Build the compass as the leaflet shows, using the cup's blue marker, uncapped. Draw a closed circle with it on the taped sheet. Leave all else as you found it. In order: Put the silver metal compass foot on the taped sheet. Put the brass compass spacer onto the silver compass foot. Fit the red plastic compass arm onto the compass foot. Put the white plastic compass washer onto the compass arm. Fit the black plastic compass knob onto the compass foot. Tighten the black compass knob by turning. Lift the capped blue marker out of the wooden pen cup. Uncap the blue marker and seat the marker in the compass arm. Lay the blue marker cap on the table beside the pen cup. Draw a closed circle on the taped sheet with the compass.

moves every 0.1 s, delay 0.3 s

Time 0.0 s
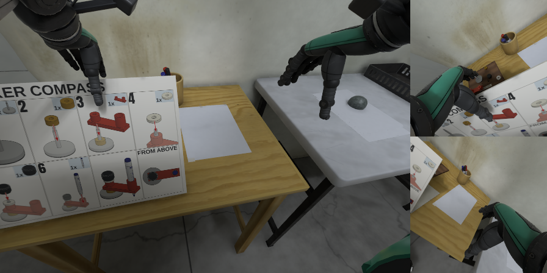C544 R550543329500600499467501594096t515488623i521606624m504606625r487607622l472604602e617497245 L444552344500600500533500406096t515512623i521394624m504394625r487393622l472396602e402539261 E480533

hold
L500494500
L500486500
L500479501
L501474502
L503472507500502500500
L505474515499504500500
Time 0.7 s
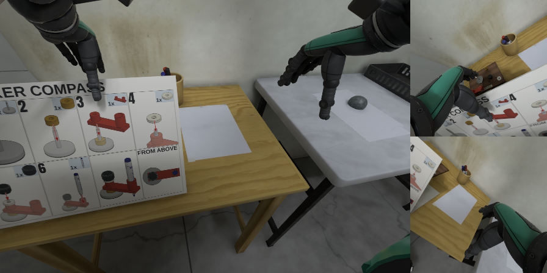C544 R550543329500600499467501594096t515488623i521606624m504606625r487607622l472604602e617497246 L444547344500600500533500406096t515512623i521394624m504394625r487393622l472396602e402536262 E480533

L509476525498506500500
L512477533498508499500
L512479534499508499500
L510480532499508500500
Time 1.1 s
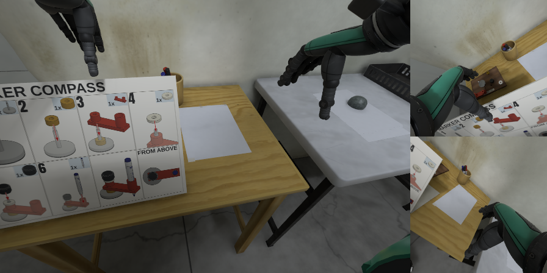C544 R550543329500600499467501594096t515488623i521606624m504606625r487607622l472604602e617497246 L447535350500600498528498404096t515512623i521394624m504394625r487393622l472396602e410528267 E480533

R500499499 L508483526499506500500
L507487520500505500500
L504493512
L501497505501501500500
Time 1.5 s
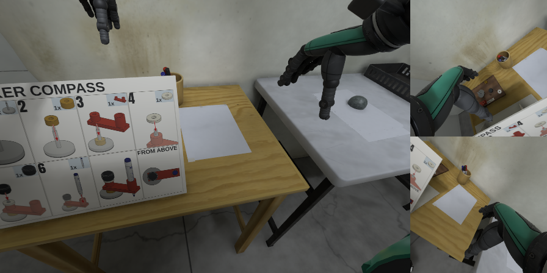C544 R550543329500600499467501594096t515488623i521606624m504606625r487607622l472604602e617497245 L451527363501600495516495401096t515512623i521394624m504394625r487393622l472396602e425517273 E480533

hold
hold
L500499500
L500499500
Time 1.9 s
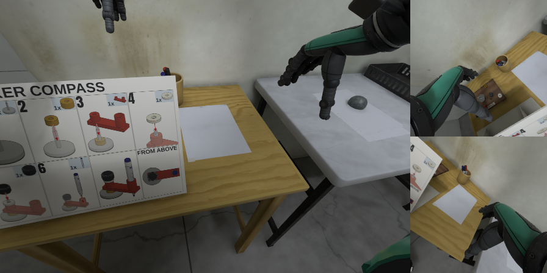C544 R550543329500600499467501594096t515488623i521606624m504606625r487607622l472604602e617497245 L453525367501600495513495401096t515512623i521394624m504394625r487393622l472396602e430514274 E480533

L499500499 B500500499
L497500498 B500500498
L496500498500499500500 B501500497
L496499497 B501499497
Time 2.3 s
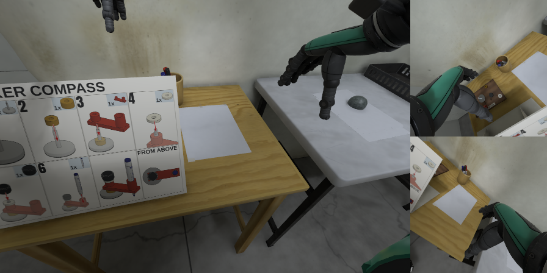C544 R550543329500600499467501594096t515488623i521606624m504606625r487607622l472604602e617497245 L452525367501600495514495401096t515512623i521394624m504394625r487393622l472396602e429514274 E480533

L495500497500499500500 B501499496
L494500496 B501499495
L493500495500499500500 B502499493
L491500495500498500500 B502499493
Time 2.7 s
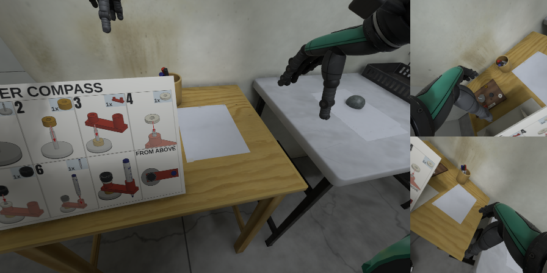C544 R550543329500600499467501594096t515488623i521606624m504606625r487607622l472604602e617497245 L450525366501600495515495401096t515512623i521394624m504394625r487393622l472396602e427515273 E480533

L490500495 B502499492
L490499494499498500500 B502499491
L489499493499498500500 B503499490
L489499492500498500500 B503498490
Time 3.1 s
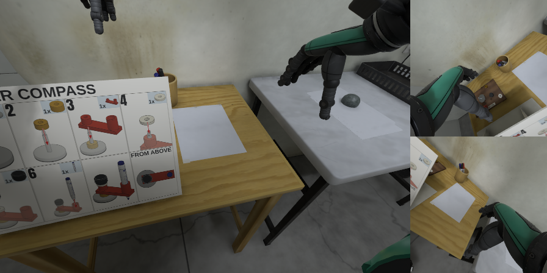C544 R550543329500600499467501594096t515488623i521606624m504606625r487607622l472604602e617497245 L447525364501600496517496402096t515512623i521394624m504394625r487393622l472396602e423517272 E480533

L487500492500498500500e485501494 B503498489
L486500491500498500500 B503498488
L485499489500497500500 B503498487
L485500489500497500500 B503498486
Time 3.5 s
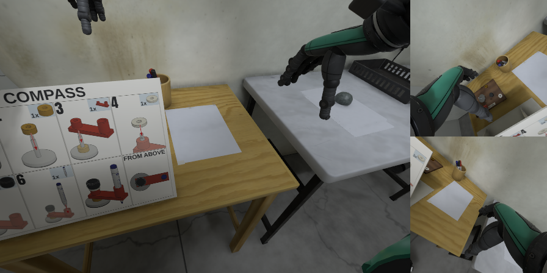C544 R550543329500600499467501594096t515488623i521606624m504606625r487607622l472604602e617497245 L442525360501600495520495402096t515512623i521394624m504394625r487393622l472396602e418518270 E480533

L485500489500497500500 B503498486
L484500488499497500500 B504498485
L482500487499497500500 B504498484
L482500487500497500500 B504498483
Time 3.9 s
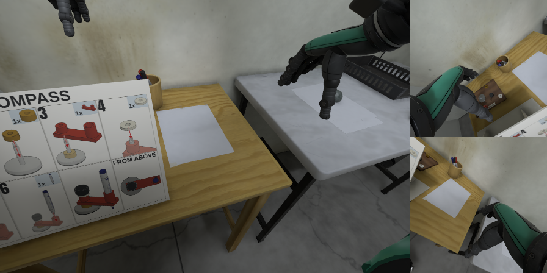C544 R550543329500600499467501594096t515488623i521606624m504606625r487607622l472604602e617497245 L435525356501600496524496403096t515512623i521394624m504394625r487393622l472396602e411520267 E480533

L481500486500497500500 B504497483
L481499485500496500500 B504497483
L482499484500496500500 B505497482
L481499483499496500500 B505497481
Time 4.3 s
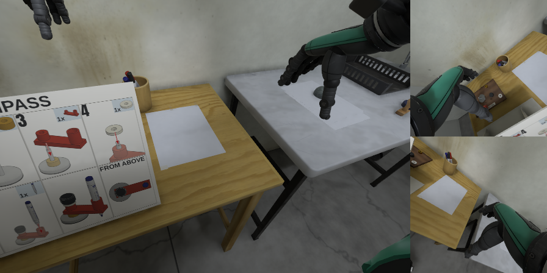C544 R550543329500600499467501594096t515488623i521606624m504606625r487607622l472604602e617497245 L427525350501600496529495404096t515512623i521394624m504394625r487393622l472396602e405522263 E480533

L479500483499496500500 B505497480
L479501482500496500500 B505497480
L480499480500496500500 B505497479
L480499480499496500500 B505497479
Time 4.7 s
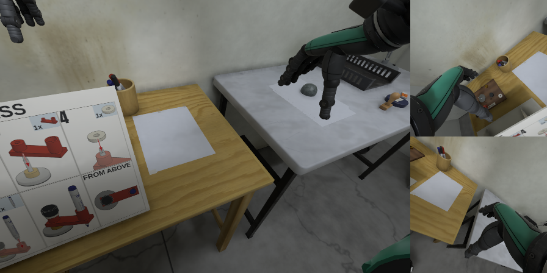C544 R550543329500600499467501594096t515488623i521606624m504606625r487607622l472604602e617497245 L418525343502600495535495406096t515512623i521394624m504394625r487393622l472396602e398524258 E480533

L479500480499496500500e484501482 B505497478
L479500479500496500500 B505497478
L479499478500496500500 B506497477
L479499477500495500500 B506496477
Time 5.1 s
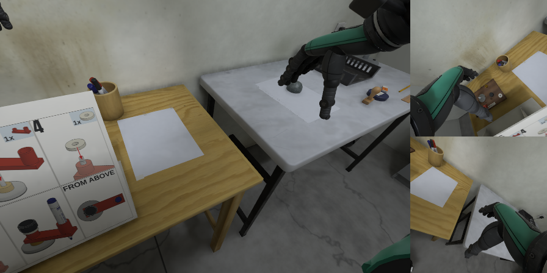C544 R550543329500600499467501594096t515488623i521606624m504606625r487607622l472604602e617497245 L409525335502600495541495409096t515512623i521394624m504394625r487393622l472396602e391526251 E480533

L479499476500495500500 B506496477
L480500476499495500500 B506496477
L479500475499495500500 B506497476
L479500474499495499500 B506497476
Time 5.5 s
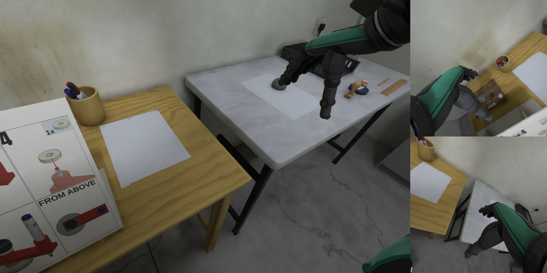C544 R550542329500600499467501594096t515488623i521606624m504606625r487607622l472604602e617497245 L400525325502600496547496412096t515512623i521394624m504394625r487393622l472396602e385528243 E480533

L480500473500496499500 B506496475
L480499473500495500500 B506496475
L481499473500495500500 B506496475
L481499472499495500500 B506496475
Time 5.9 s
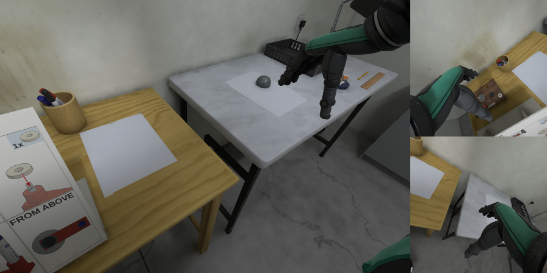C544 R550542329500600499467501594096t515488623i521606624m504606625r487607622l472604602e617497245 L391525313503600496553495415096t515512623i521394624m504394625r487393622l472396602e380530233 E480533

L481500471499495500500 B506496475
L482500471500495500500 B506497475
L482499470500495500500 B506497475
L482499470500495500500 B506496475
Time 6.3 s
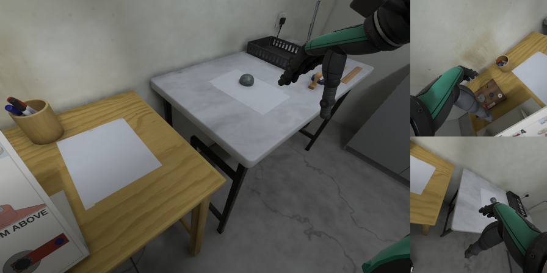C544 R550542329500600499467501594096t515488623i521606624m504606625r487607622l472604602e617497245 L383525301503600496560495420096t515512623i521394624m504394625r487393622l472396602e376531222 E480533

L484500470499495500500 B506496475
L485500470499495500500 B506496474
L485500470500495500500 B507496474
L485499469500495500500 B507496475
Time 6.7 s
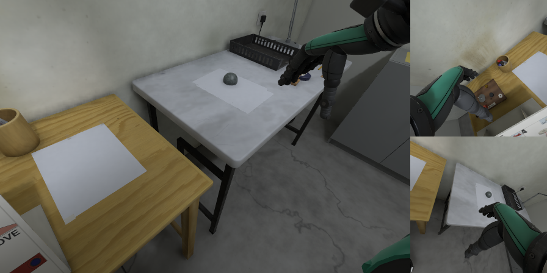C544 R550542329500600499467501594096t515488623i521606624m504606625r487607622l472604602e617497245 L375525288503600497566495425096t515512623i521394624m504394625r487393622l472396602e374530208 E480533

L486499469500495500500 B506496475
L487500469500495500500 B506496475
L488499468500495500500 B506496475
L489499469499495500500 B506497476
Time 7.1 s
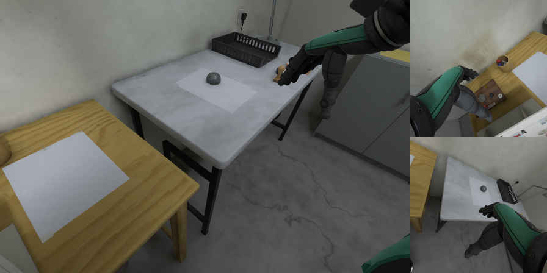C544 R550542329500600499467501594096t515488623i521606624m504606625r487607622l472604602e617497245 L369525275503600497571495430096t515512623i521394624m504394625r487393622l472396602e375527192 E480533

L489500470499495500500 B506497476
L489500469500495500500 B506496476
L490499469500495500500 B506496476
L492498470500495500500 B506497477
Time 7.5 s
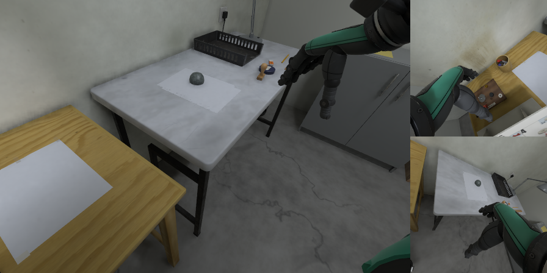C544 R550542329500600499467501594096t515488623i521606624m504606625r487607622l472604602e617497245 L363525262503600497576495435096t515512623i521394624m504394625r487393622l472396602e380521175 E480533

L492499470500496500500 B505497477
L491500470500496499500 B505496478
L492500471500495500500 B505496478
L494499472500495500500 B506497478
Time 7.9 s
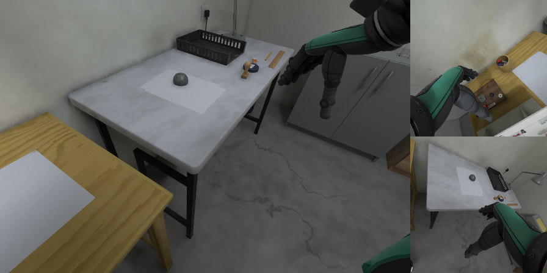C544 R550542329500600499467501594096t515488623i521606624m504606625r487607622l472604602e617497245 L359525249504600497581495441096t515512623i521394624m504394625r487393622l472396602e388517162 E480533

L495500472500496500500 B505497479
L494500473500496500500 B505497480
L495500473500496500500 B505497480
L496499473499496500500 B505497480
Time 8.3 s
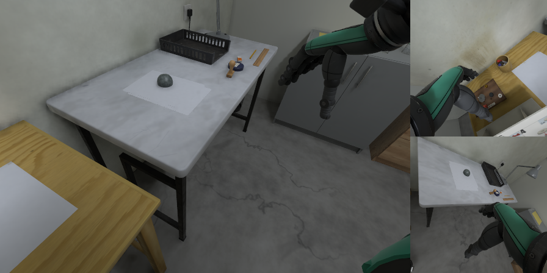C544 R550542329500600499467501594096t515488623i521606624m504606625r487607622l472604602e617497245 L356525236504600498584495446096t515512623i521394624m504394625r487393622l472396602e396517152 E480533

L496499475499496500500 B505497481
L497499476500496500500 B505497482
L497500476500497500500 B504498482
L498500477500497500500 B504498483
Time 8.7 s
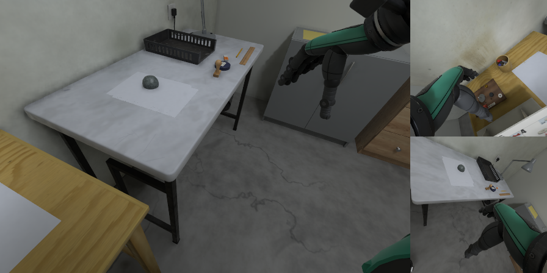C544 R550542329500600499467501594096t515488623i521606624m504606625r487607622l472604602e617497245 L354525225504600497587495452096t515512623i521394624m504394625r487393622l472396602e403517146 E480533

L498499478500497500500 B504498484
L498500479500497500500 B504497484
L499500481499497500500 B504497485
L500499481500497500500 B504498486
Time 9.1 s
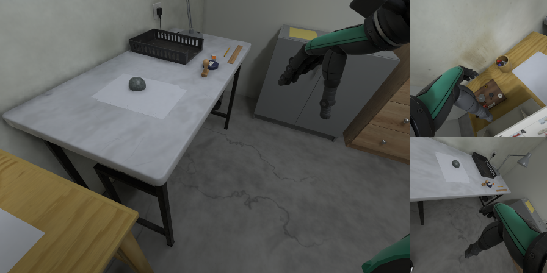C544 R550542329500600499467501594096t515488623i521606624m504606625r487607622l472604602e617497246 L353525215504600498590495456096t515512623i521394624m504394625r487393622l472396602e410519142 E480533

L499499481500497500500 B503498487
L498500482500497500500 B503498487
L499500484500498500500 B503498488
L500500485500498500500 B503499489
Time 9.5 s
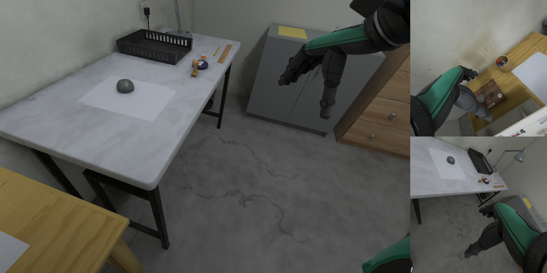C544 R550542329500600499467501594096t515488623i521606624m504606625r487607622l472604602e617497245 L353525206504600498592495460096t515512623i521394624m504394625r487393622l472396602e414521139 E480533

L500500487499498500500 B502499489
L500500487499498500500 B502499490
L500500488500498500500 B502498491
L501499489 B502499493
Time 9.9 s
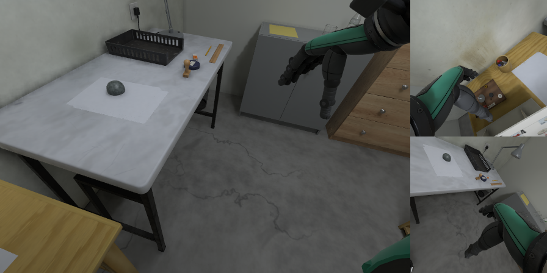C544 R550542329500600499467501594096t515488623i521606624m504606625r487607622l472604602e617497245 L352525200504600498593495463096t515512623i521394624m504394625r487393622l472396602e418522137 E480533

L501499491500499500500 B502499493
L500500492500498500500 B502499494
L499500493 B501499495
L500499494 B501500496
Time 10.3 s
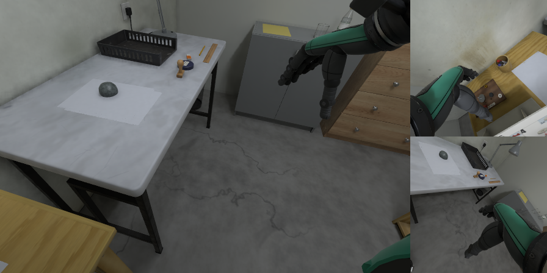C544 R550542329500600499467501594096t515488623i521606624m504606625r487607622l472604602e617497245 L353525195504600498594495465096t515512623i521394624m504394625r487393622l472396602e421523136 E480533

L500500495 B501500496
L500500497500499500500 B501499497
L500500498
hold
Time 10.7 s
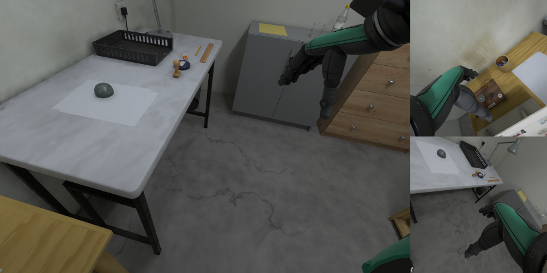C544 R550542329500600499467501594096t515488623i521606624m504606625r487607622l472604602e617497245 L352525193504600498594495467096t515512623i521394624m504394625r487393622l472396602e422523135 E480533

hold
hold
hold
hold
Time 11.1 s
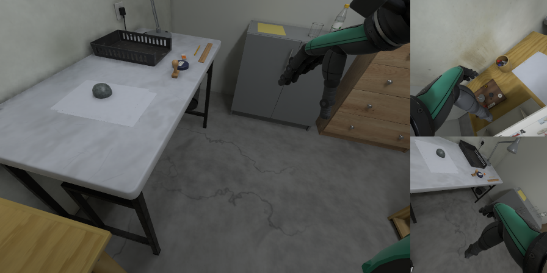C544 R550542329500600499467501594096t515488623i521606624m504606625r487607622l472604602e617497245 L352525192504600498594495467096t515512623i521394624m504394625r487393622l472396602e422523135 E480533

hold
E509500
E529500
E558499
E590499
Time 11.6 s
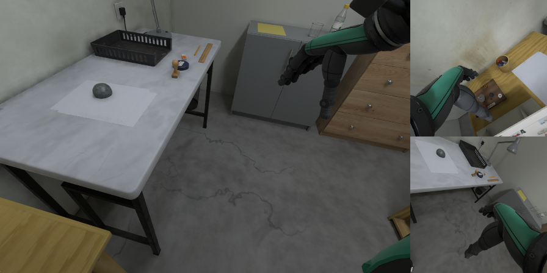C544 R550542329500600499468501595096t515488623i521606624m504606625r487607622l472604602e617497245 L352525193504600498594495467096t515512623i521394624m504394625r487393622l472396602e422523136 E480533

E618499
E640499
E654499
E659499
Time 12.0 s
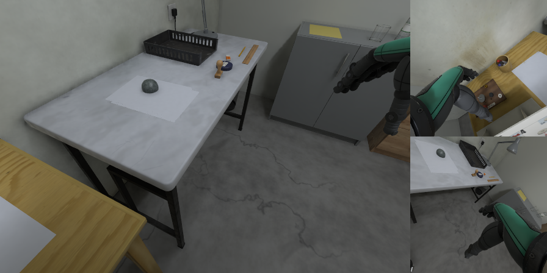C545 R580542307500600499499501600096t515488623i521606624m504606625r487607622l472604602e617497206 L349525240504600497579495439096t515512623i521394624m504394625r487393622l472396602e397523164 E499533

E656499
E644499
E624499
E597499
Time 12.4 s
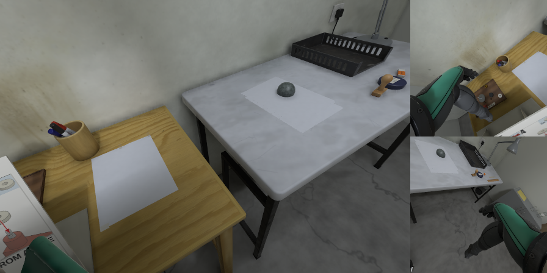C542 R612543239499600499561501579096t515488623i521606624m504606625r487607622l472604602e580498137 L389526329501600495525495403096t515512623i521394624m504394625r487393622l472396602e380524239 E538532

E564499
hold
hold
hold
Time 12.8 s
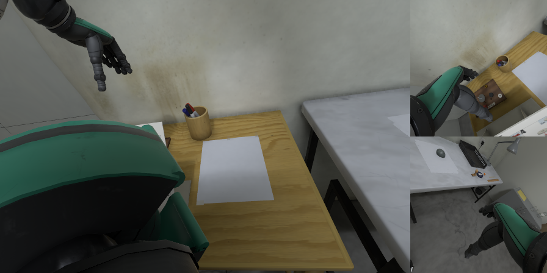C537 R606545186499600500590501543096t515488623i521606624m504606625r487607622l472604602e530500110 L447527367499600495478495403096t515512623i521394624m504394625r487393622l472396602e399526291 E565532

hold
hold
hold
hold
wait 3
